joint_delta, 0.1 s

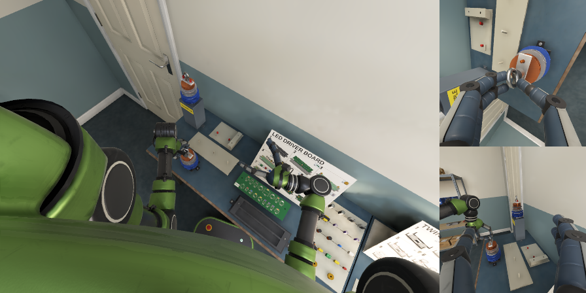R joints 4 -16 110 91 -102 4, 418 -12 398, 53 85 0, 85 -53 0, 126, tips 0 -75 146, 12 74 147, -12 74 147. L joints 23 -9 107 -7 -108 -37, 424 337 186, 46 -10 -88, -86 20 -47, 13, tips 0 15 145, 12 -16 147, -12 -13 146. Torso joints 839. Camera 92 22 1025, 43 15 -89, 33 -94 0

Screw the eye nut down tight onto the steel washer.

Rt500500500i500500500m500500500 L498496505504499523498t500499500i500502499m500500500
